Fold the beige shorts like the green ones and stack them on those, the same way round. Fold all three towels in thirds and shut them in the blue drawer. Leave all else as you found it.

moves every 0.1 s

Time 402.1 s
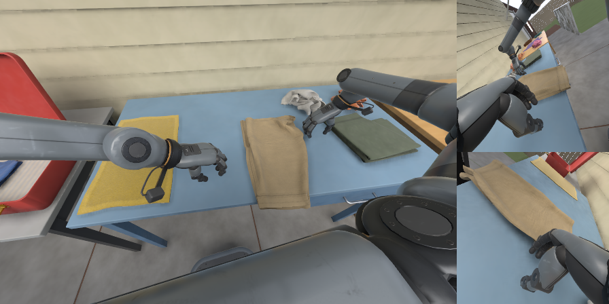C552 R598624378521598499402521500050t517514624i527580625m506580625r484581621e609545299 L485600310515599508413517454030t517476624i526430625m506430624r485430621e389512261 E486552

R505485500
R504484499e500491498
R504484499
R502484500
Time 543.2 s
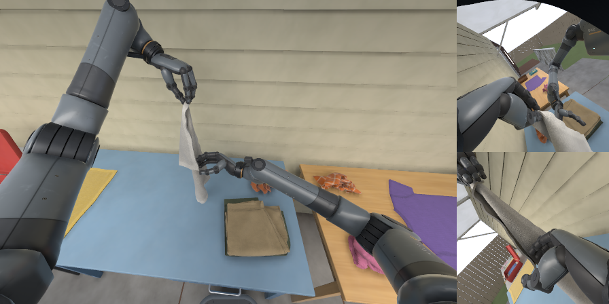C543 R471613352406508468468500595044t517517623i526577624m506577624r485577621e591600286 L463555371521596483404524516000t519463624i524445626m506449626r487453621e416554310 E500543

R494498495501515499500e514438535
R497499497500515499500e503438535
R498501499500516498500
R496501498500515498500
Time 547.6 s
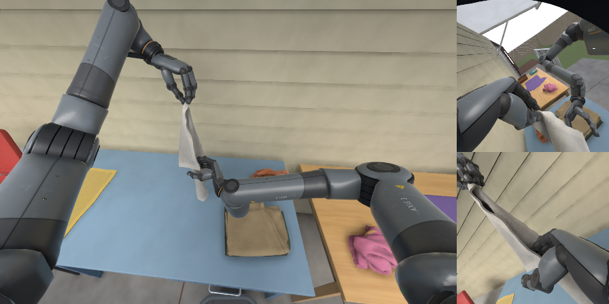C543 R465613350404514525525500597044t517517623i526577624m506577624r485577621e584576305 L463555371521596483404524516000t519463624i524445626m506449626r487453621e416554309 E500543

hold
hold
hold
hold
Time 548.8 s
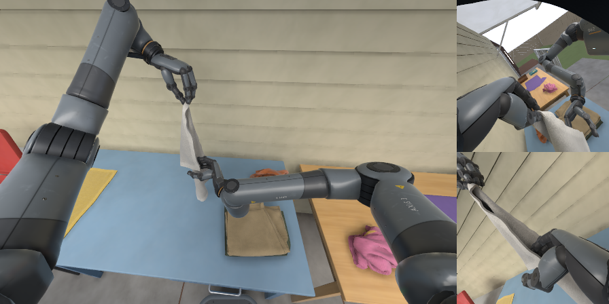C543 R465613350404514525525500597038t517520623i526574624m506574624r485573621e584576305 L463555371521596483404524516000t519463624i524445626m506449626r487453621e416554309 E500543

Rt500503500i500496500m500496500r501494499
R500499502i500496500m500496500r501494500
R500500502t500503500i500496500m500496500
R500500501i500496500m500496500r500495500
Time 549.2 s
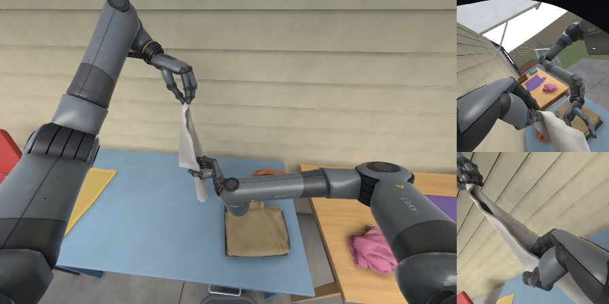C543 R465613351404514525526500597030t517523623i526570624m506570624r486566621e584576305 L463555371521596483404524516000t519463624i524445626m506449626r487453621e416554309 E500543

R500500501t500503500i500496500m500496500r500495500
Rt500503500i500496500m500496500r500495500
R500500501t500503500i500496500m500496500r500495500
R500500502t500503500i500496500m500496500r500495500
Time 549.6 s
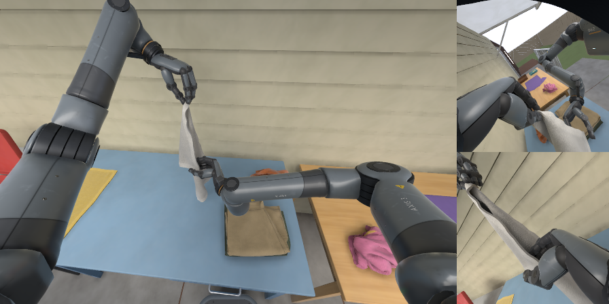C543 R465613352404514525525500597022t517526623i525565624m506565624r486560621e584576305 L463555371521596483404524516000t519463624i524445626m506449626r487453621e416554309 E500543

Rt500503500i500496500m500496500r500495500
R501499501t500504500i500496500m500496500r500495500
R501499501i500496500m500496500r500494500
R500500502t500504500i500496500m500496500r501494500
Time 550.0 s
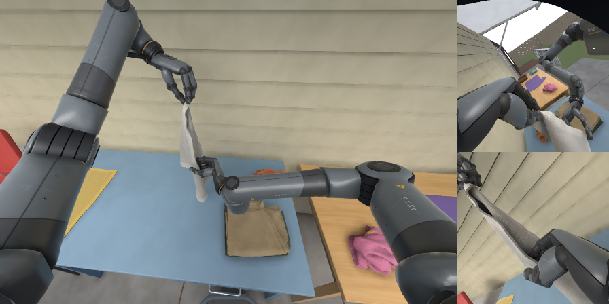C543 R465613352404514525525500597014t517530623i525560624m506560624r487554621e584575305 L463555371521596483404524516000t519463624i524445626m506449626r487453621e416554309 E500543

R500500502t500504500i500496500m500496500r501494500
Ri500496500m500495500
Rt500504500i500496500m500495500
Rt499504500i500495500m500495500
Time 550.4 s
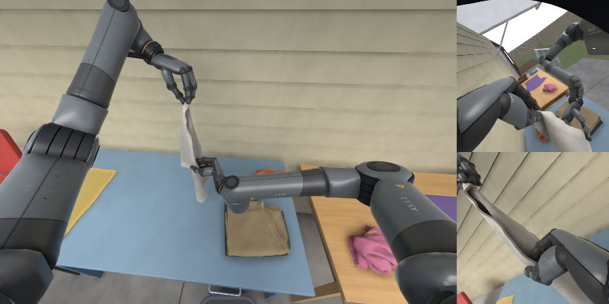C543 R465613353404514525525500597005t517534623i524556625m506555624r487548621e584575305 L463555371521596483404524516000t519463624i524445626m506449626r487453621e416554309 E500543

Ri500495500m500495500
Rt500504500i500495500m500495500
Rt500505500i499494499m500495500
Rt500506500
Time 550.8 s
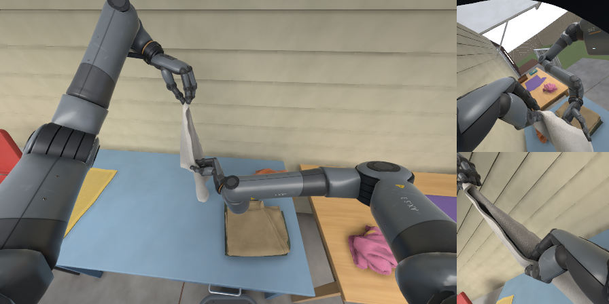C543 R465613353404514525525500597000t516535624i524552625m506550625r487548621e584575305 L463555371521596483404524516000t519463624i524445626m506449626r487453621e416554309 E500543

Rt501508498i500494498m500497498
Rt502520493i499488495m500493496
Rt504530487i499482492m500490494
Rt504533486i498480491m500489495
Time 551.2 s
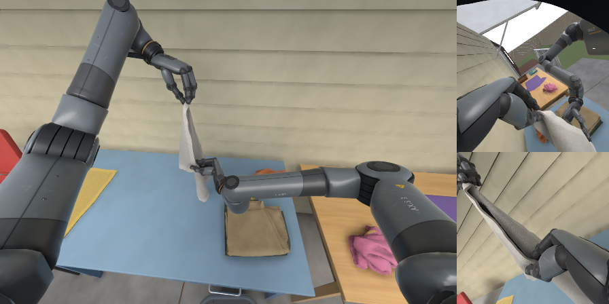C543 R465613353404514525525500597000t516536624i524551625m506550625r487548621e584575305 L463555371521596483404524516000t519463624i524445626m506449626r487453621e416554309 E500543

Rt504532486
hold
hold
Rm500490494
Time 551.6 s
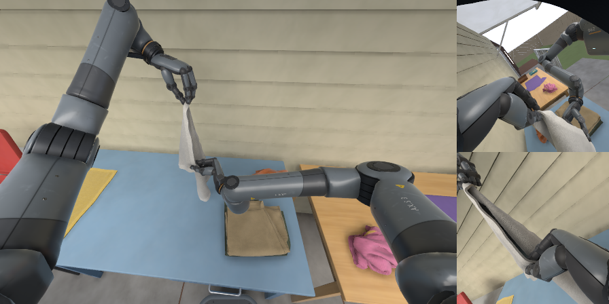C543 R465613353404514525525500597000t516536624i524551625m506549626r487548621e584575305 L463556371521596483404524516000t519463624i524445626m506449626r487453621e416554309 E500543

hold
hold
hold
hold
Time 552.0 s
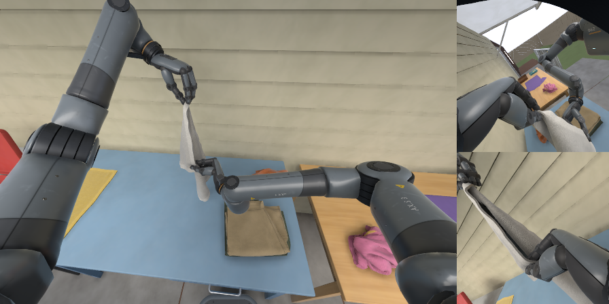C543 R465613353404514525525500597000t516536624i524551625m506549625r487548621e584575305 L463556371521596483404524516000t519463624i524445626m506449626r487453621e416554309 E500543

hold
hold
hold
hold
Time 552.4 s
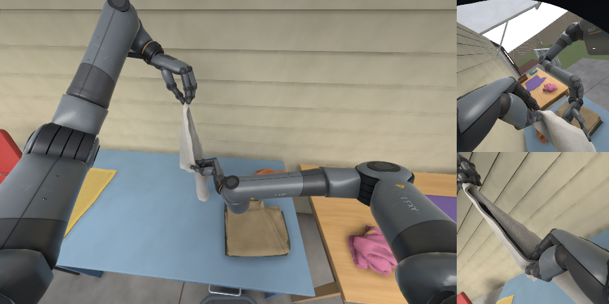C543 R465613353404514525525500597000t516536624i524551625m506549625r487548621e584575305 L463556371521596483404524516000t519463624i524445626m506449626r487453621e416554309 E500543

hold
hold
hold
hold
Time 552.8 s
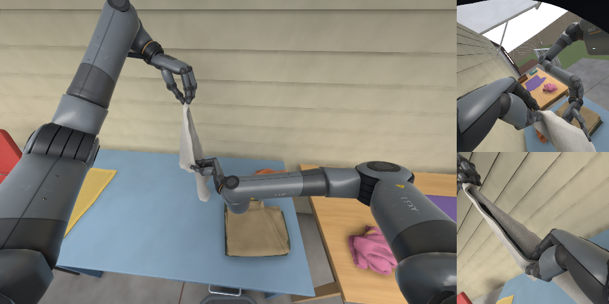C543 R465613353404514525525500597000t516536624i524551625m506549625r487548621e584575305 L463556371521596483404524516000t519463624i524445626m506449626r487453621e416554309 E500543

hold
hold
hold
hold
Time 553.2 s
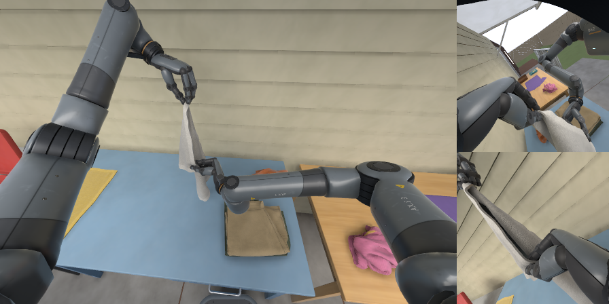C543 R465613353404514525525500597000t516536624i524551625m506549625r487548621e584575305 L463556371521596483404524516000t519463624i524445626m506449626r487453621e416554309 E500543

hold
R501500501500497499500 L500499500500498500500
R502499503500494499500 L500499499500496499500e490500496
R504499505500490499500 L500499499500494499500e483499492
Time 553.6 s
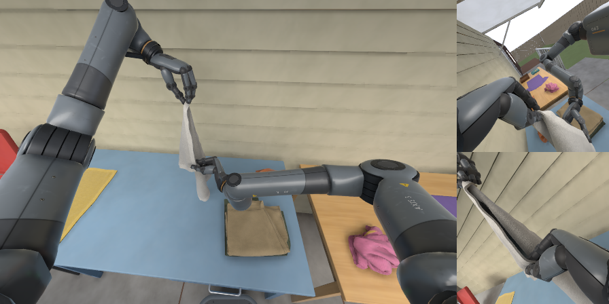C543 R465613354403514519519500598000t516536624i524551625m506549625r487548621e585574305 L463555371523596484404525512000t519463624i524445626m506449626r487453621e414554309 E500543

R506498506500487498500 L499500499500492500500
R509497507500486498500 L500500498500491500500
R510497507500486498500 L500499498500490499500
R511497507500486498500 L500499498500490499500
